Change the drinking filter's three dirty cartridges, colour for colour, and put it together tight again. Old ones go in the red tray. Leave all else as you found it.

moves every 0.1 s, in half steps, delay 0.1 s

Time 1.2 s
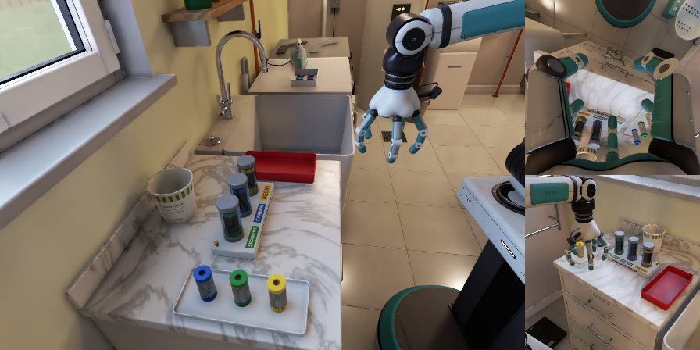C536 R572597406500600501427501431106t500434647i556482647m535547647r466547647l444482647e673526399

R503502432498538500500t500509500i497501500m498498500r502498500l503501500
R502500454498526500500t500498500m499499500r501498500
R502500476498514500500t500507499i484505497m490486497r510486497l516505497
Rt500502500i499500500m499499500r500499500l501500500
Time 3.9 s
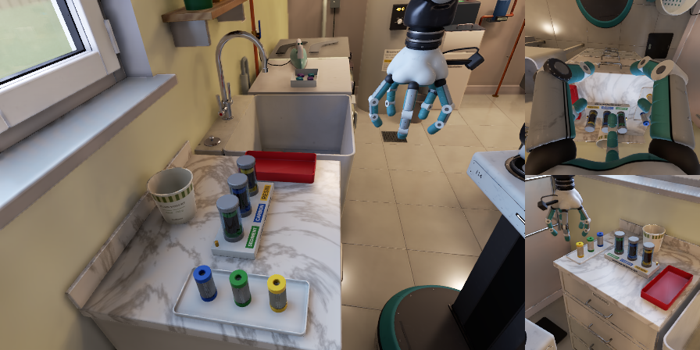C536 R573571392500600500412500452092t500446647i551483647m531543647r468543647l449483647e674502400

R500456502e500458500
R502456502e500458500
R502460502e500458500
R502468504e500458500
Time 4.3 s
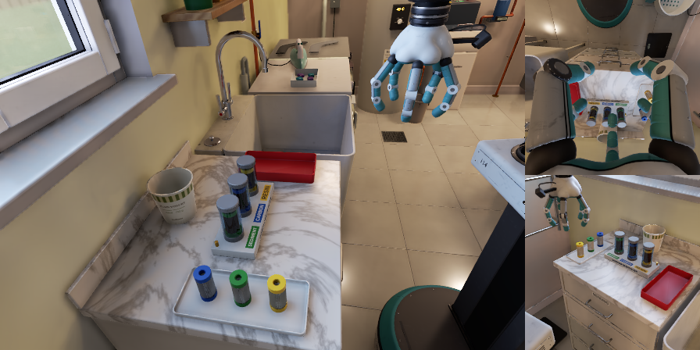C536 R573562392500600500412500452092t500446647i551483647m531543647r468543647l449483647e674493400

R502478504e500466500
hold
hold
hold
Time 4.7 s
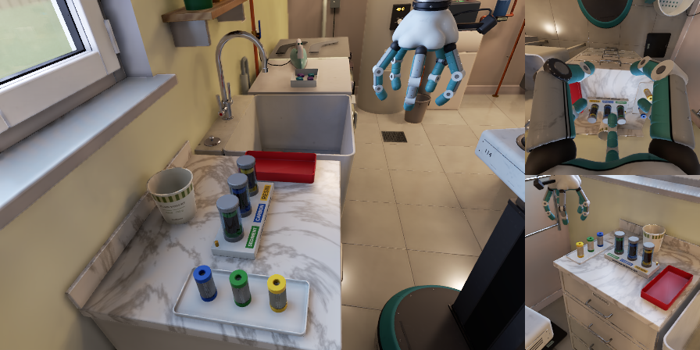C536 R573557393500600500412500452092t500446647i551483647m531543647r468543647l449483647e674486400

R500496502
hold
hold
B506503499
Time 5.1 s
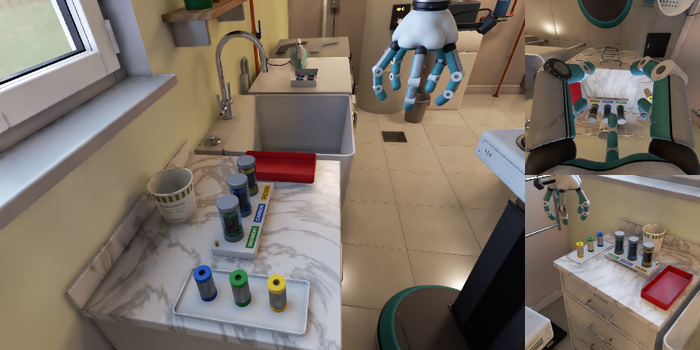C536 R573557392500600500412500452092t500446647i551483647m531543647r468543647l449483647e674486400

B515509497
B525515495
B534520493
B542524491
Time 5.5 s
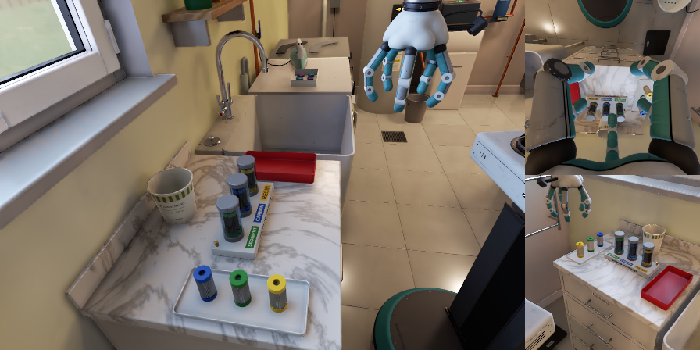C536 R566557390500600500412500453092t500446647i551483647m531543647r468543647l449483647e668486397

B546527490
B548528490
B547527491
B544525491
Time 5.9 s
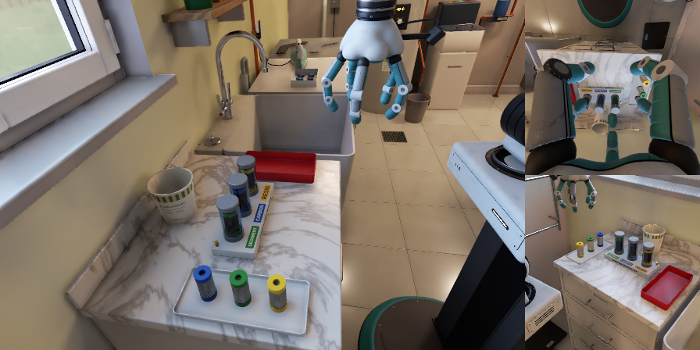C536 R544557381500600500410500456092t500446647i551483647m531543647r468543647l449483647e648486386

B538522492
B531518493
B522513495
B512507498
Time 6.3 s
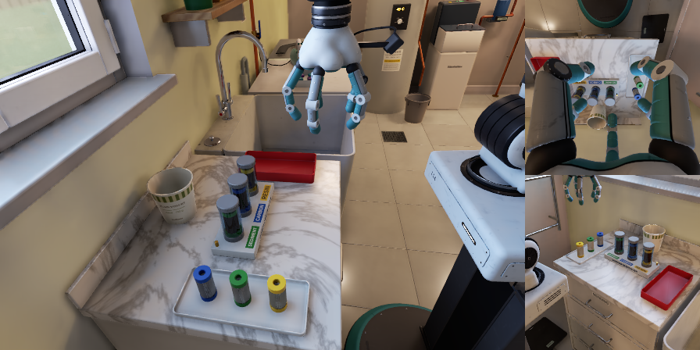C536 R527558376500600500409500458092t500446647i551484647m531543647r468543647l449483647e630486378

hold
hold
hold
hold
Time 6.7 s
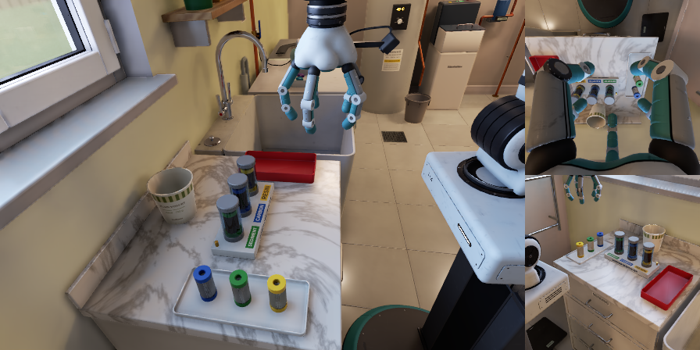C536 R526557376500600500409500458092t500446647i551484647m531543647r468543647l449483647e627487376

hold
hold
hold
hold
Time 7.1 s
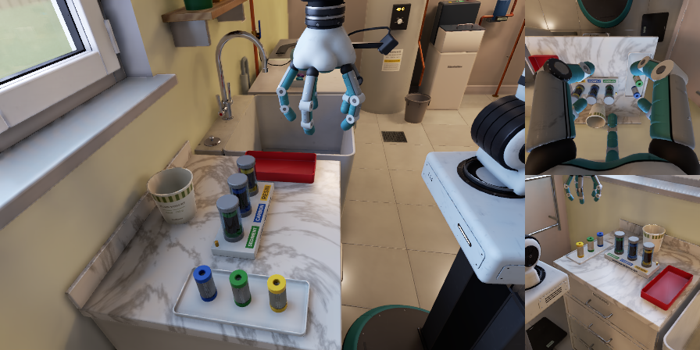C536 R525557375500600500409500458092t500446647i551484647m531543647r468543647l449483647e627486376

R494508514
R484520530500498500500
R472534548500496500500
R462546562500494500500
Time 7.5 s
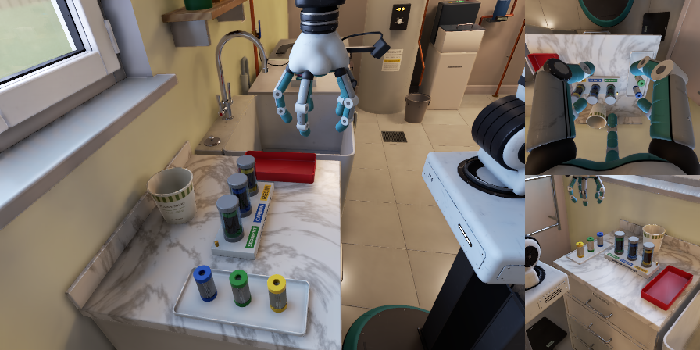C536 R523560379500600500410500457092t500446647i551484647m531543647r468543647l449483647e625486376

R457552572500494500500
R457556576500494502500
R457556576500494502500
R455554576500494502500
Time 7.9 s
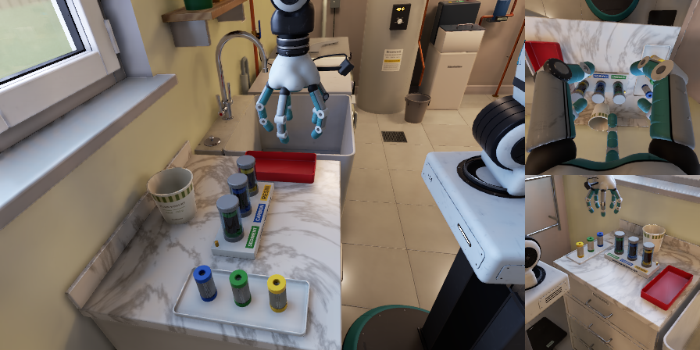C536 R512574397500600499412500453092t500446647i551483647m531543647r468543647l449483647e609487379

R455556574502494502500
R457556574502494500500
R459554572500494500500
R460548566500494502500
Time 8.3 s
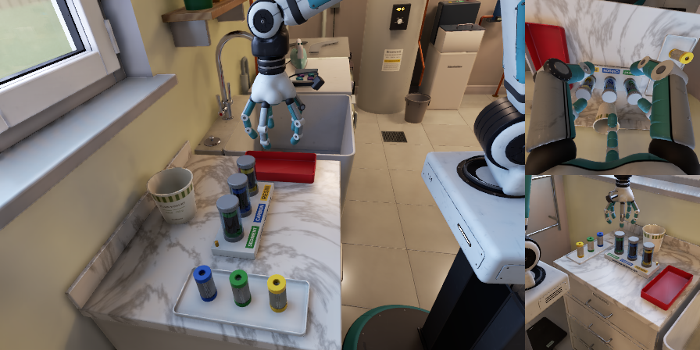C536 R503585411501600499414500449092t500446647i551483647m531543647r468543647l449483647e597490383

R470536550
R482522534502498502500
R494510516
hold
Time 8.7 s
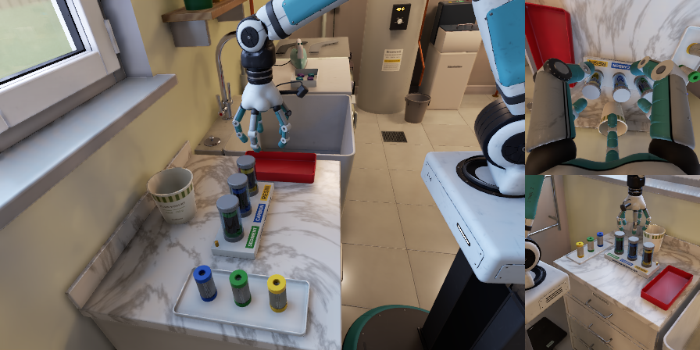C536 R497593421500600499415500447092t500446647i551483647m531543647r468543647l449483647e587494389

hold
hold
hold
R502498502
R502500502500508500500t500504500i497501500m498497500r502497500l503501500
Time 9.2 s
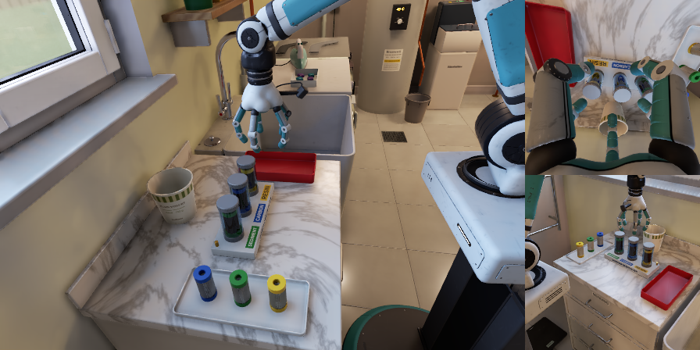C536 R497593421500600500415500447092t500446647i551483647m531543647r468543647l449483647e586494389

R500502504500526500500t500505500i495501500m497496500r503496500l505501500
R494506508500550500500t500505500m497496500r503496500
R490510514500576500500t500504499i495502499m497495499r503496499l505502499
R488512516500594500500t500512497i483506496m490486496r510486496l517506496
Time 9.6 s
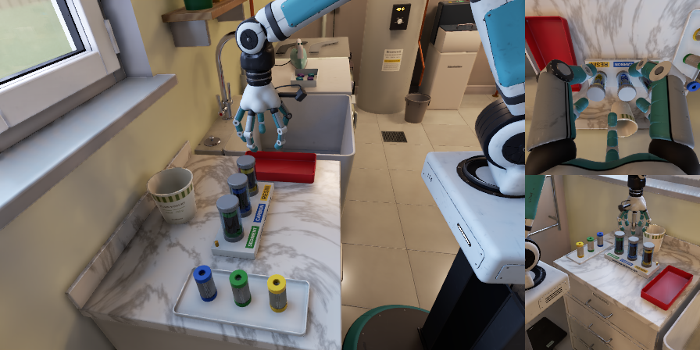C536 R496594422500600500406500465084t500450647i548484647m529540647r471540647l452484647e585494389

R488514516500600500500t500502499i497501499m498497499r502497499l503501499
R488512516500602500500t500498501i503499501m502503501r499502501l497499501
R488514516500602500500
R488514516500602502500r497504501
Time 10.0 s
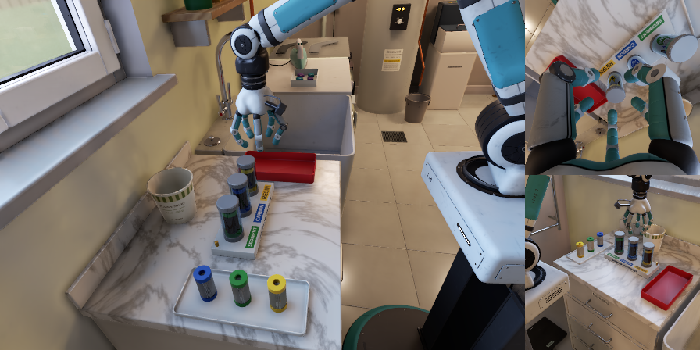C536 R493597426500600500407500538071t500455645i541487645m525534646r475535645l459487645e581497391

R488514516500602502500
R488512516500604500500
R486514516500604500500
R486514516500602500500
